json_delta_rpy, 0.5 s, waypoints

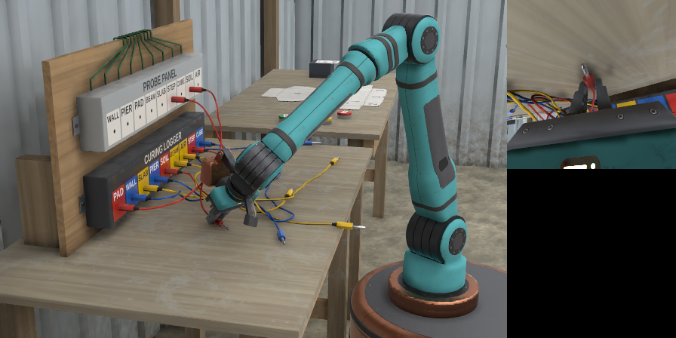R 676 313 19, 45 -52 -72, 75 66 -1, 16. Camera 594 1914 637, -1 -95 -30, -100 1 -1

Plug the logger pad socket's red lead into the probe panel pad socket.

{"arm": {"position": {"x": -1.6, "y": 5.5, "z": 4.0}, "rotation": {"roll": 0.2, "pitch": -0.2, "yaw": -1.0}, "grip": 0.09}}
